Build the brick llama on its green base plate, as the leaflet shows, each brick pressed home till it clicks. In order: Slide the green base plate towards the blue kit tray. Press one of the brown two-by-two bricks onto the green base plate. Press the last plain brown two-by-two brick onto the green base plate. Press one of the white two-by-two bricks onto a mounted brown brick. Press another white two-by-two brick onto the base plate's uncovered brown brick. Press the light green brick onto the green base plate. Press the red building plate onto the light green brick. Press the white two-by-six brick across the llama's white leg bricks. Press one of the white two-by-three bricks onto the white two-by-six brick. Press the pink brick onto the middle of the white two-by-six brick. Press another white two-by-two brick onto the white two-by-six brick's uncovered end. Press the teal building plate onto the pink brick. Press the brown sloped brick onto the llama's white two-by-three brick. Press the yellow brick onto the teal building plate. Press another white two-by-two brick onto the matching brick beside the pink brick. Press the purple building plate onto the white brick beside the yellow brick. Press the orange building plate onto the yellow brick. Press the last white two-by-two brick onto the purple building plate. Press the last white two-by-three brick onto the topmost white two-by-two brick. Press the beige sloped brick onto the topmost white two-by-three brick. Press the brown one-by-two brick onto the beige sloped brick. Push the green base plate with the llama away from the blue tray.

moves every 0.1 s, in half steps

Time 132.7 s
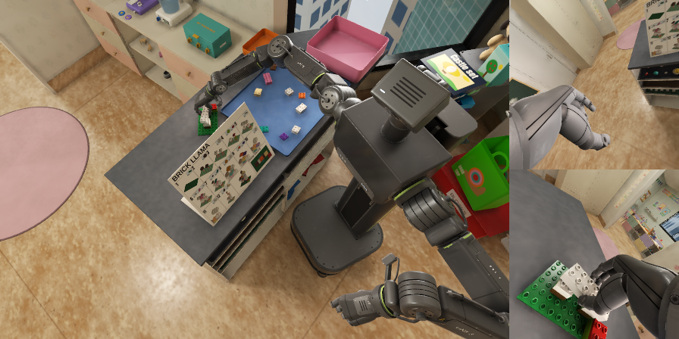C564 R426773460500600500400500495025t519519604i519558605m504555605r492536547l482535543e516696467 L545700253500600500598500521030t513490604i512431605m505463563r492466555l483468550e633687237

hold
Rt499539481m501483492
hold
hold
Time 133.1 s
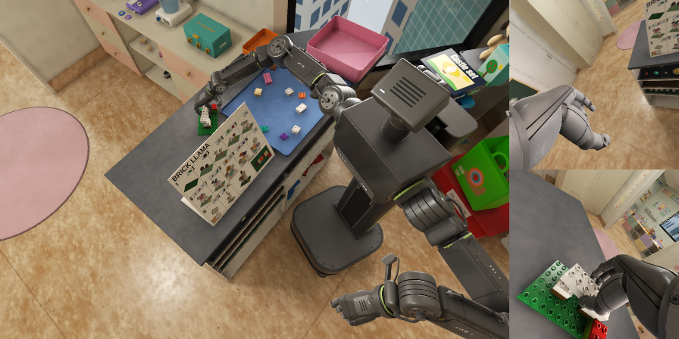C564 R426773460500600500400500495025t517519604i519558605m504556605r492536547l482535543e516696467 L545700253500600500598500521030t513490604i512431605m505463563r492466555l483468550e633687237

Rt499539482
hold
R502500499
R502502499
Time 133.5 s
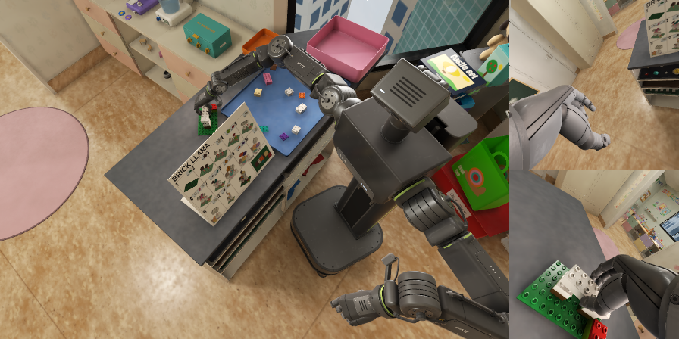C564 R426773460500600500400500495025t514519604i519557605m504556605r492536547l482535543e516696467 L545700253500600500598500521030t513490604i512431605m505463563r492466555l483468550e633687237

R502506499t500539481
R503508501
R503514501
R503522501
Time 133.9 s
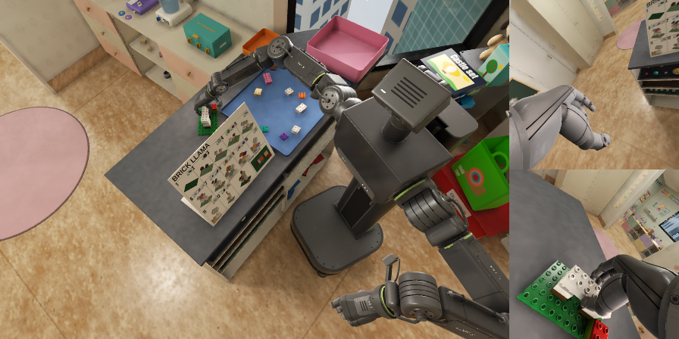C564 R426774460499600500400499495025t513519604i519557605m504557605r492536547l482535543e515697466 L545700253500600500598500521030t513490604i512431605m505463563r492466555l483468550e633686237

R503526501
R503528501
R503528501499500498500t505539481i498480493m500481491
R503526501
R503516501
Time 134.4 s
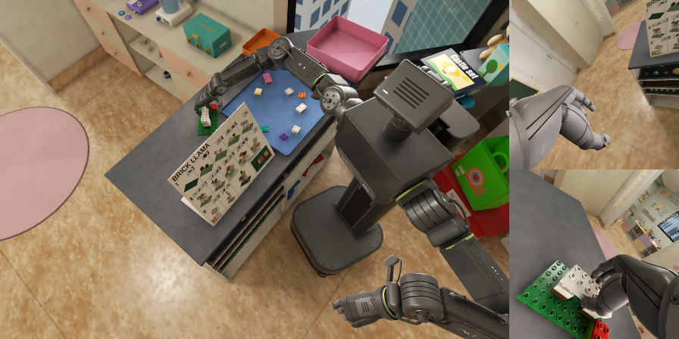C564 R426774460499600500400499495025t513520604i519557605m504557605r492536547l482535543e515697466 L546700252500600501598500521030t513490604i512431605m505463563r492466555l483468550e633686237

R503508501
R503506501
hold
R503508501
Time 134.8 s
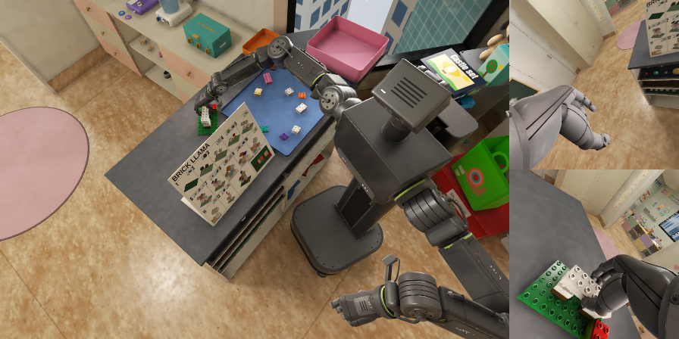C564 R426774460499600499400499495025t513520604i519558605m504557605r492536547l482535543e516697466 L545700253500600500598500521030t513490604i512431605m505463563r492466555l483468550e633687237

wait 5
R503502501
R503496501
R503494501500494500500
R502494499500488500500
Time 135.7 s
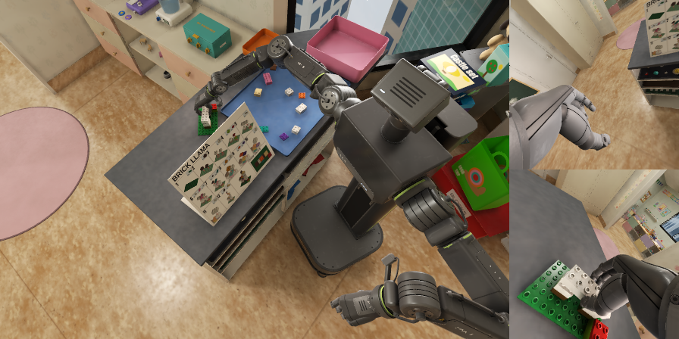C564 R426774460500600499400500493025t514520604i519558605m504557605r492536547l482535543e516696467 L545700253500600500598500521030t513490604i512431605m505463563r492466555l483468550e633687237

R504494498498488501500
hold
hold
hold
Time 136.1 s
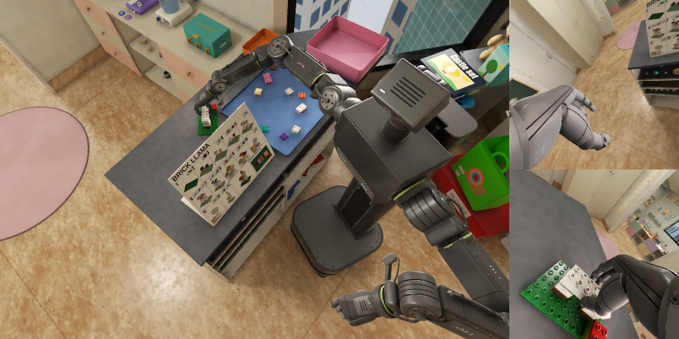C564 R426773460500600499401500489025t514520604i519558605m504557605r492536547l482535543e516696467 L545700253500600500598500521030t513490604i512431605m505463563r492466555l483468550e633687237

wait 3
Rt502539481
hold
hold
R501498502500498500500
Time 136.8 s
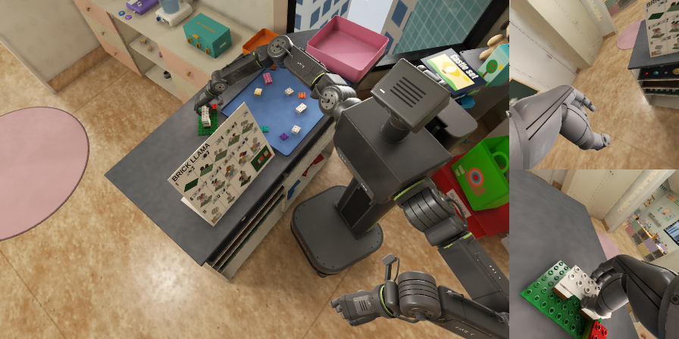C564 R426773460500600499401500489025t513520604i519558605m504557605r492536547l482535543e516696467 L545700253500600500598500521030t513490604i512431605m505463563r492466555l483468550e633687237

R501500502500494500500
hold
R502502499
R502504499
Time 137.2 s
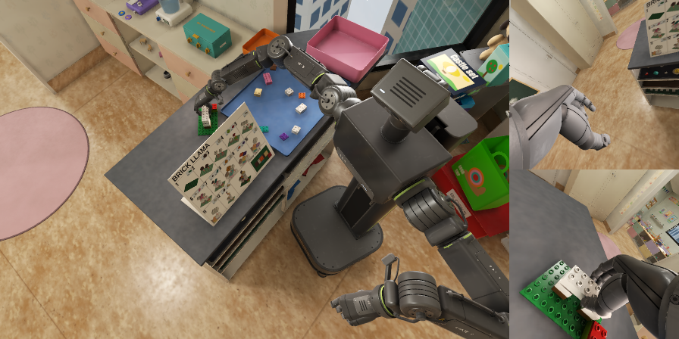C564 R426774460500600499401500486025t513520604i519558605m504557605r492536547l482535543e516697466 L545700253500600500598500521030t513490604i512431605m505463563r492466555l483468550e633687237

R503508501
R503514501
R503522501
R503526501
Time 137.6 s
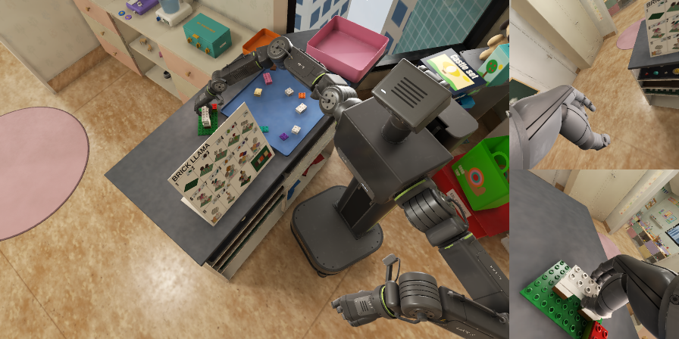C564 R426774460499600499401499486025t513520604i519558605m504557605r492536547l482535543e515697466 L545700253500600500598500521030t513490604i512431605m505463563r492466555l483468550e633686237

R503528501499500498500
hold
R503526501
R503516501
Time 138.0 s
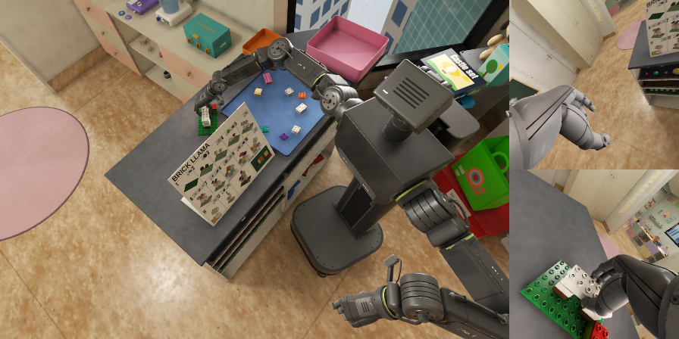C564 R426774460499600498401499487025t513520604i519558605m504557605r492536547l482535543e515698466 L546700252500600501598500521030t513490604i512431605m505463563r492466555l483468550e633686237

R503508501
R503508501
R503508501
hold
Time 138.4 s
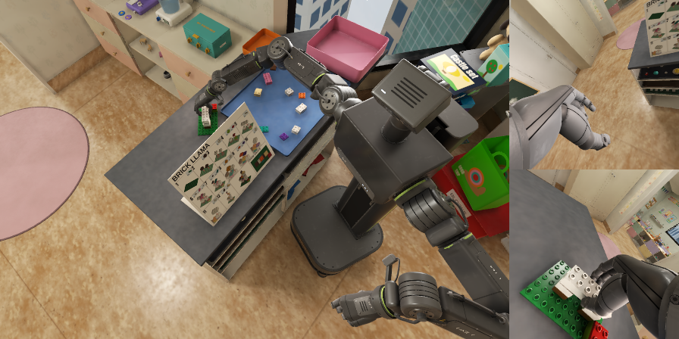C564 R426774460500600498401499487025t513520604i519558605m504557605r492536547l482535543e515697466 L545700253500600500598500521030t513490604i512431605m505463563r492466555l483468550e633687237

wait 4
R503502501
R503496501
R503494501500502500500
R504494498498504501500
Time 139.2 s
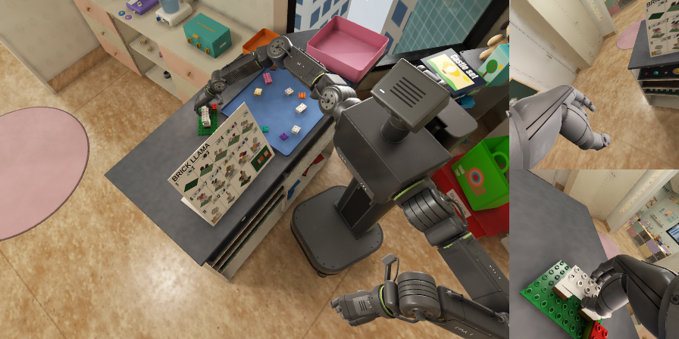C564 R426774460500600498401500487025t513520604i519558605m504557605r492536547l482535543e515697466 L545700253500600500598500521030t513490604i512431605m505463563r492466555l483468550e633687237

hold
R504496498
hold
hold
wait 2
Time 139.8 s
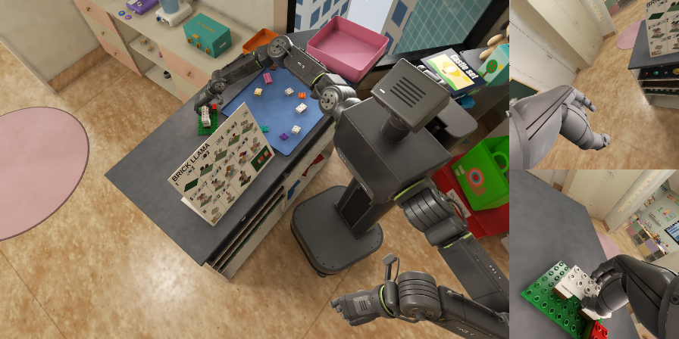C564 R426773459500600497401499488025t513520604i519558605m504557605r492536547l482535543e516696467 L545700253500600500598500521030t513490604i512431605m505463563r492466555l483468550e633687237

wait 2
R502498499501502502500
R502500499
R503500501500502500500
R503502501500502500500
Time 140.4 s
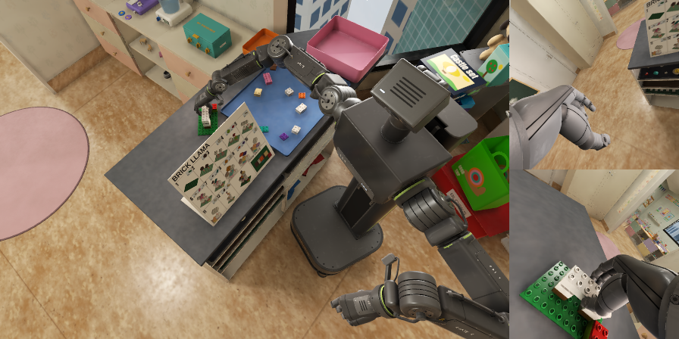C564 R426774459499600498401499489025t513520604i519558605m504557605r492536547l482535543e516696467 L545700253500600500598500521030t513490604i512431605m505463563r492466555l483468550e633687237

R502504499
R502508499
R502514499
R503520501
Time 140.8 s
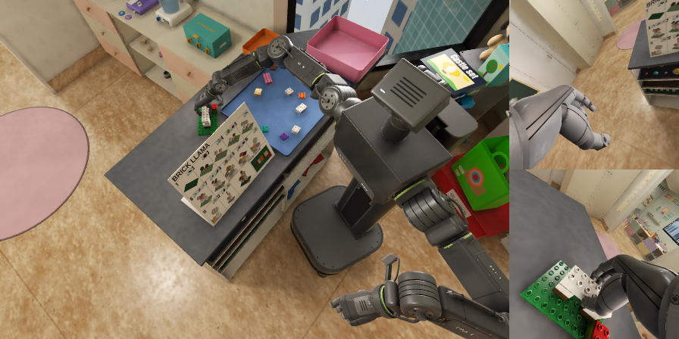C564 R426774459499600498401499490025t513520604i519558605m504557605r492536547l482535543e516697466 L545700253500600500598500521030t513490604i512431605m505463563r492466555l483468550e633686237

R503524501
R503526501t505538482
hold
hold
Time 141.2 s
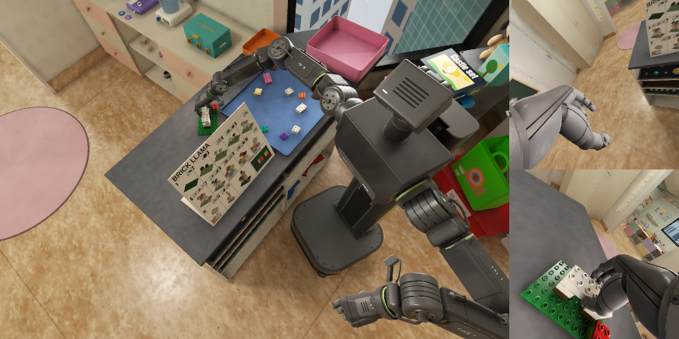C564 R426775459498600498401498490025t513520604i519558605m504557605r492536547l482535543e515697466 L546700253500600501598500521030t513490604i512431605m505463563r492466555l483468550e633686237

R502514499
R503504501
R503502501
hold
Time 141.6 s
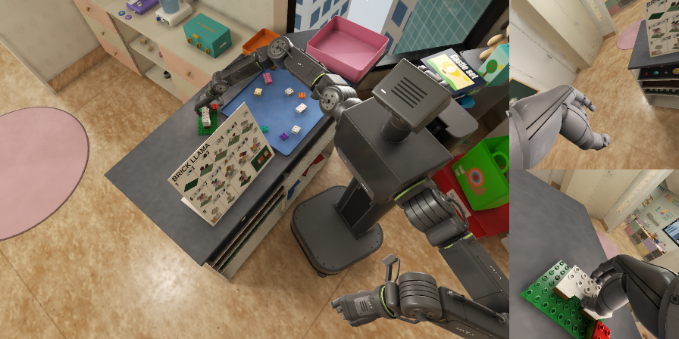C564 R426775459499600498401499490025t513520604i519558605m504557605r492536547l482535543e516697466 L545700253500600500598500521030t513490604i512431605m505463563r492466555l483468550e633687237

hold
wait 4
R502500499t502521493i499489497m501490496
R502496499t501500500i500499500m500499500
Rt500499500i500501500m500501500
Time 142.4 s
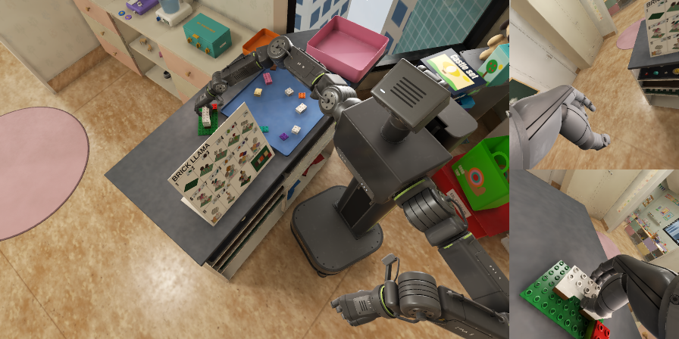C564 R426774459499600498401499490028t514518604i519558605m504558605r492536547l482535543e516697466 L545700253500600500598500521030t513490604i512431605m505463563r492466555l483468550e633687237

R503496501t500499500i500502500m499502500
R503494501t500499500i500502500m500502500
R503488501t500499500i500503500m500503500
R504472498502500499500t500492500i500508500m500508500r500498502l500500501
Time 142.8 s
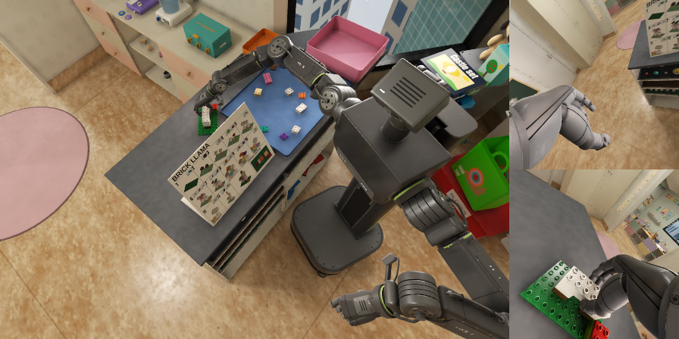C564 R426773459499600498401499490033t513516604i519561605m504561605r492536547l482535543e516696467 L545700253500600500598500521030t513490604i512431605m505463563r492466555l483468550e633687237

R503458497504500498500t499494500i501507500m501507500r500499503l501498503
R503462497t499496500i501504500m501504500r500498506l500498504
Rt499500500m501501500r500500504l500499502
R504492498502500499500t500501500r500500502l500500501
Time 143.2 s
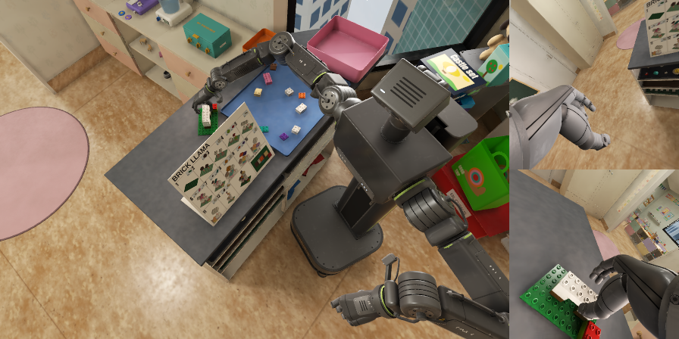C564 R427768459500600500401500490043t513511604i520567605m505567605r492534552l482533547e517693468 L545700253500600500598500521030t513490604i512431605m505463563r492466555l483468550e633687237

Rr500500502l500500501
hold
hold
Rr500500502l500500501
Rt500505500i500495500m500495500l501500503
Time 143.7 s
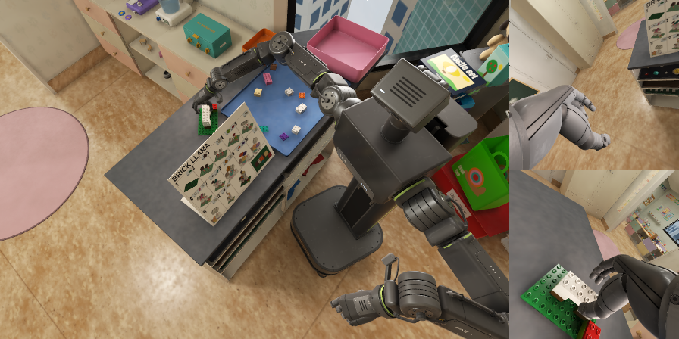C564 R427768459500600500401500490042t513512604i520567605m505566605r492534555l482533548e517693468 L545700253500600500598500521030t513490604i512431605m505463563r492466555l483468550e633687237

hold
Rt500505500i500495500
Rt500504500i500494500m500495500
Rt500504500i500494500m500495500
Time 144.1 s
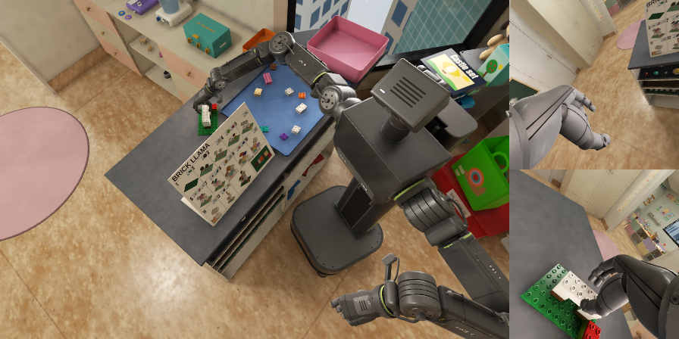C564 R427768459500600500401500490030t513517604i520560606m505560605r492534556l482533550e517693468 L545700253500600500598500521030t513490604i512431605m505463563r492466555l483468550e633687237

Rt500504500i500494500
Rt500504500i500494500m500495500
Rt500504500i500494500m500495500
Rt500504500i500494500m500495500
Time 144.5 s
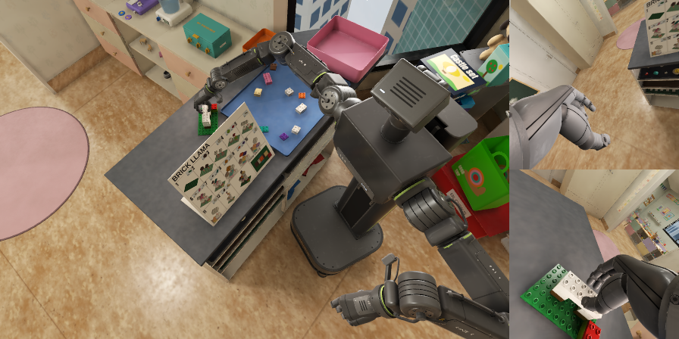C564 R427768459500600500401500490019t513522605i520552606m505554605r492534556l482533550e517693468 L545700253500600500598500521030t513490604i512431605m505463563r492466555l483468550e633687237

Rt500505500i500494500m501495500
Ri500494500m501495500
Rt500505500i500494500m500495500
Rt500505500i500494500m500495500
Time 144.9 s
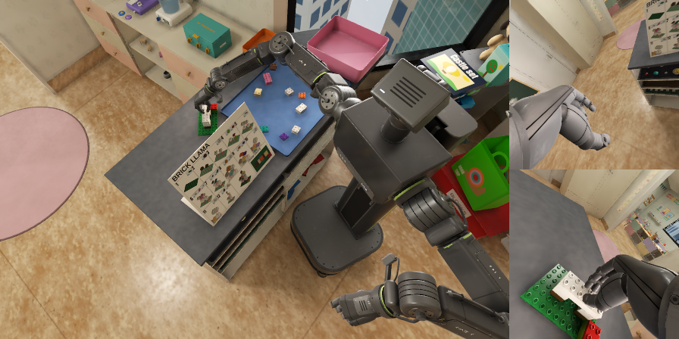C564 R427768459500600500401500490008t513527605i520546606m505548605r492534556l482533550e517693468 L545700253500600500598500521030t513490604i512431605m505463563r492466555l483468550e633687237

Rt500505500i500495499m500495500
Rt499505500m500495500
Rt499505500m500496500
R502500499t500505500
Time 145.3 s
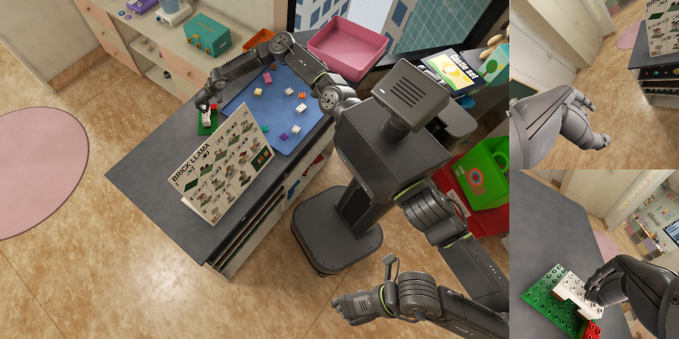C564 R427768459500600500401500490000t512532605i520542605m505543605r492534556l482533550e517693468 L545700253500600500598500521030t513490604i512431605m505463563r492466555l483468550e633687237

R502504499
R502510499t501506498i499497499m500497498r500500499l500500499
R503514501t501508497i499496499m499495498r500500497l500500498
R503518501t500505498i499498499m499497498
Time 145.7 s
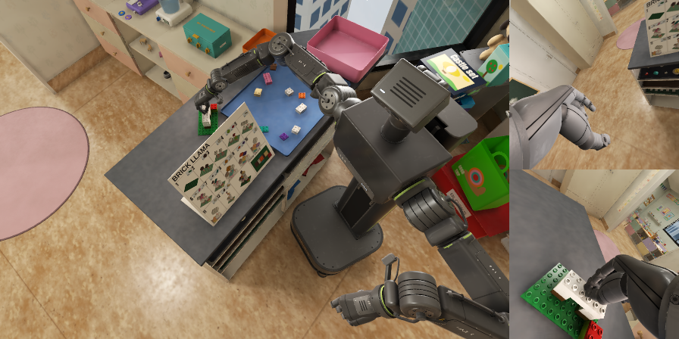C564 R427770459500600500401500490000t513535604i520541605m505541605r492534554l482533549e517694467 L545700253500600500598500521030t513490604i512431605m505463563r492466555l483468550e633687237

R503520501m499498499l500500498
R503524501t501507498i499497499m500497499r500500498l500500498
R501526502500500500500r500500498
R499528503m500496498r500500498l501500498
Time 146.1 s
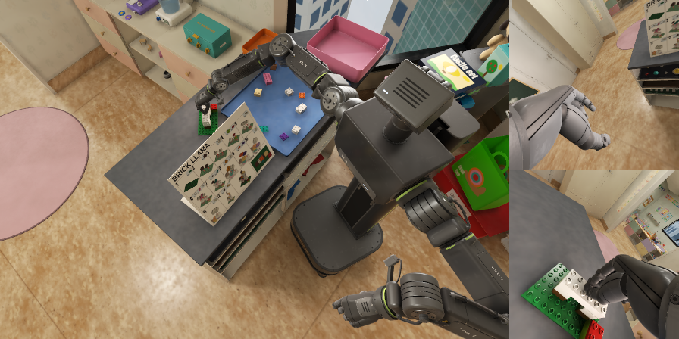C564 R427771459499600500401499490000t512537604i520541605m505541605r492534552l482533547e516695467 L546700252500600501598500521030t513490604i512431605m505463563r492466555l483468550e633686237

R499530503r500500498
Rr500500498l500501498
Ri499498499
R501520502r500501498
R501512502l500501499
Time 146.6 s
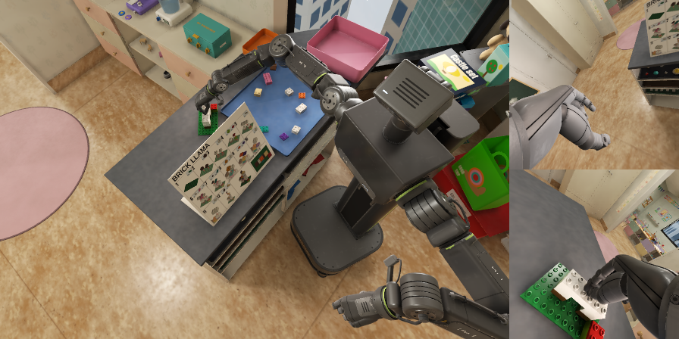C564 R427771459499600500401499490000t512537604i520539605m505540604r492534549l482534545e516695467 L546700253500600501598500521030t513490604i512431605m505463563r492466555l483468550e633687237

R501502502
R501488502
R501482502
R503482501i499498499
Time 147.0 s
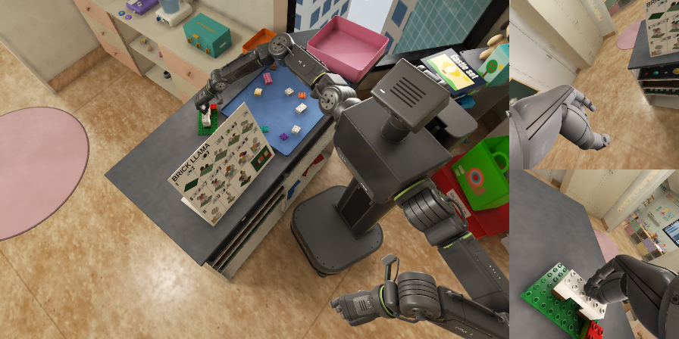C564 R426770459500600500401500490000t512536604i520541605m505541605r492535548l482535544e517694467 L545700253500600500598500521030t513490604i512431605m505463563r492466555l483468550e633687237

Rt501505498m500497499
Rt501506498
hold
Rr499501500
R503498501t501505498i499497499
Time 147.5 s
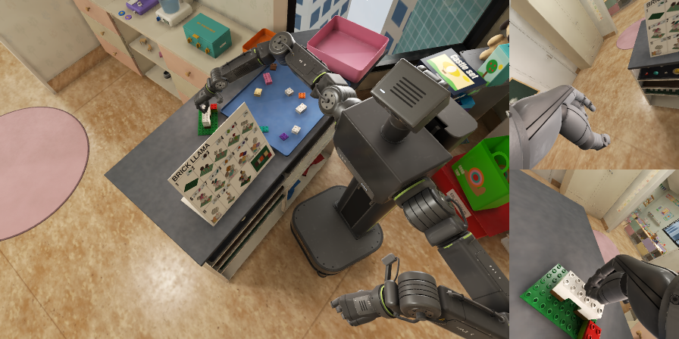C564 R427769459500600500401500490000t513536604i520541605m505541605r492535548l482535544e517693468 L545700253500600500598500521030t513490604i512431605m505463563r492466555l483468550e633687237

R515492500500496500500t500497500i501505501m500505500r500500501l500499501
R536484502500490500500t500482501i501519502m501520501r500500503l500500502
R574484505500474500500t500472501i501531501m501530501r500499504l500499503
R611490510500458500500t500473500i501525499m500525500
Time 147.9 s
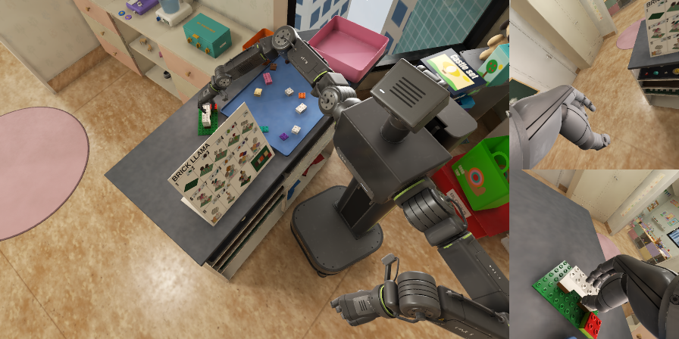C564 R434767460500600500402500481033t513517605i521563607m506563607r491535551l482534546e520688469 L545700253500600500598500521030t513490604i512431605m505463563r492466555l483468550e633687237

R637496516500442500500i499515498m499515499l500499502
R647500518500430500500t500493499r500500502
R646504516497420499500l500500501
R642506511497414499500r500500502l501500501e595514529
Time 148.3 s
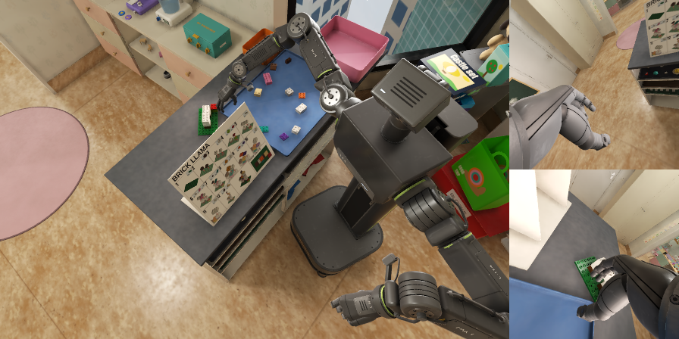C564 R458767462500600501417501444054t513506604i520572605m505573605r491535554l481534548e534680475 L545700253500600500598500521030t513490604i512431605m505463563r492466555l483468550e633687237

R637508509497412499500l501500501e584524523
R634508508497410499500e570520516
R632506509497408499500r500499501l500500501
R632506509497408499500
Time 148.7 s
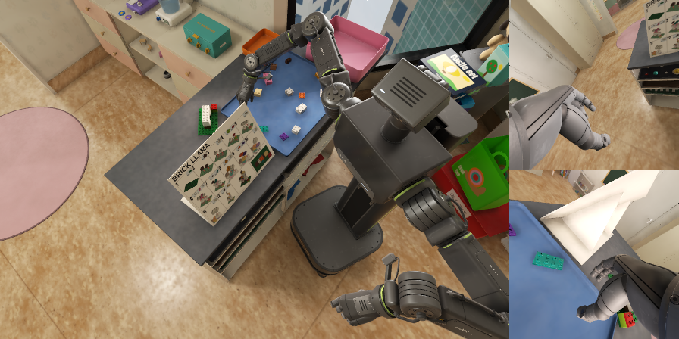C564 R480768464499600501456500410054t513506604i520572605m505573605r491534555l482533549e547683478 L545700253500600500598500520030t513490604i512431605m505463563r492466555l483468550e633687237

R630504510499408498500
R631506512498408496500
R632506514500408496500e528480499
R635506512501408497500e525474498
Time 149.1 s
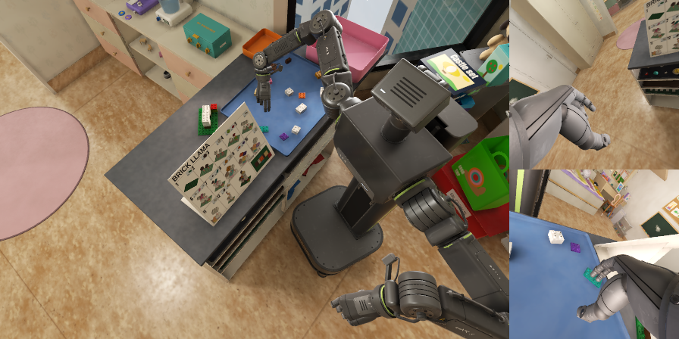C564 R502769466499600500508500400054t513506604i520572605m505573605r491534555l482533549e554682478 L545700253500600500598500521030t513490604i512431605m505463563r492466555l483468550e633687237

R640506512501412497500e531466496
R644506513499416498500
R644504513499422498500
R640504512499430498500
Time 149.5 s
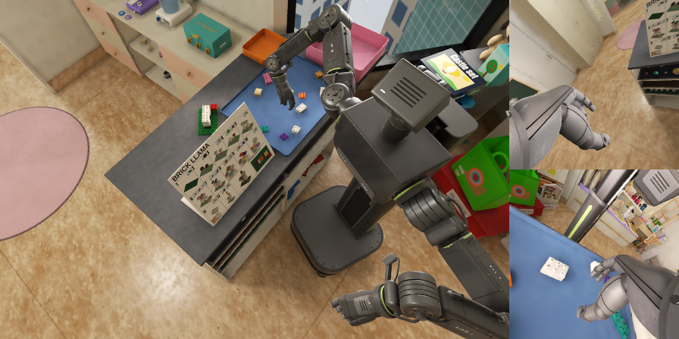C564 R526770468499600500553501415054t513506604i520572605m505573605r491534555l482533549e561676477 L545700253500600500598500521030t513490604i512431605m505463563r492466555l483468550e633687237

R617504509501448497500e532462489
R586504507501466497500e518468490
R550502505501482497500
R523500503499492498500
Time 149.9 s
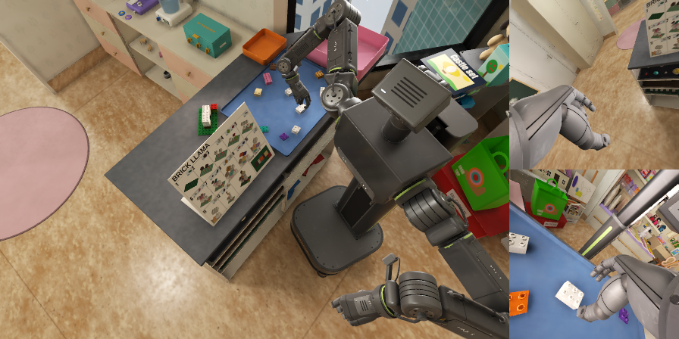C564 R540771469499600500569501427054t513506604i520572605m505573605r491534555l482533549e566670476 L545700253500600500598500521030t513490604i512431605m505463563r492466555l483468550e633687237

hold
hold
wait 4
R498500501
hold
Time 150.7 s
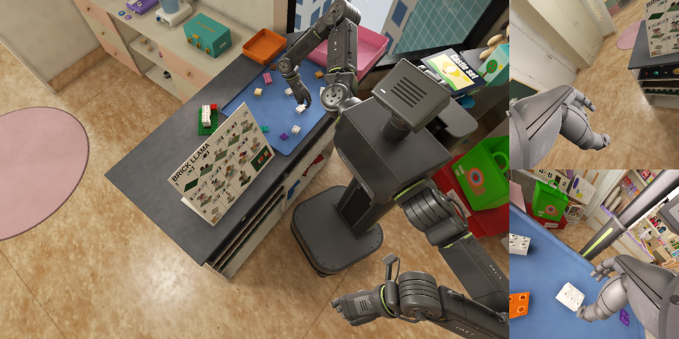C564 R540771469500600500569500428054t513506604i520572605m505573605r491534555l482533549e566670476 L545700253500600500598500521030t513490604i512431605m505463563r492466555l483468550e633687237

hold
hold
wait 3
R501528497t500506500i500494500m500495500l501499501
R503554497
